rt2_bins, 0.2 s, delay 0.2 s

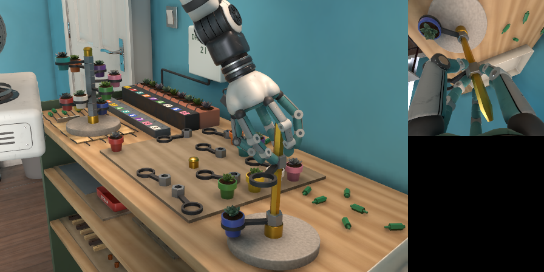R 564 -138 198, 33 -37 -87, 59 -64 49, 54, tips 0 -35 146, 20 -5 152, 20 28 146, -20 28 146, -19 -4 152. Camera 160 -844 504, 33 89 -33, 94 -35 0

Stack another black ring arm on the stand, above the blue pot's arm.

0 128 128 98 127 127 128 168 128 128 128 128 128 128 128 128 128 128 128 128 128 128 128
